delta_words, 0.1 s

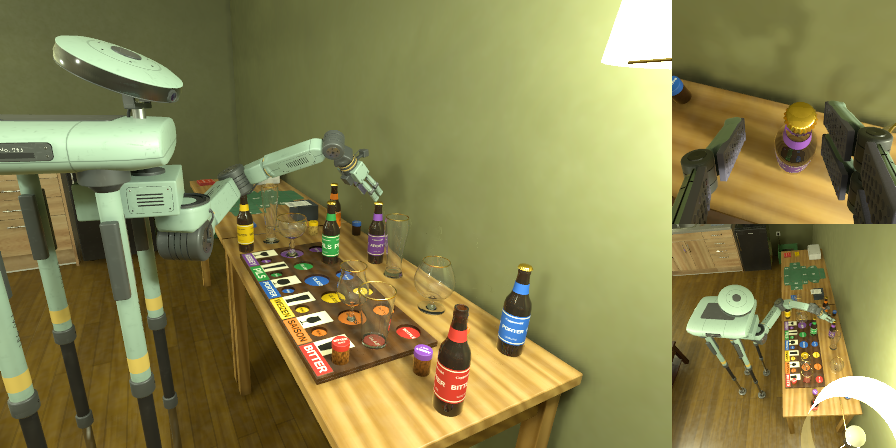R 125 332 1317, 53 71 46, 65 1 -76, 58. Base. Camera 602, 1 33 95, 100 -2 0

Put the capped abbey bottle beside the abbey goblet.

R right 27 away 7 tipaway 0
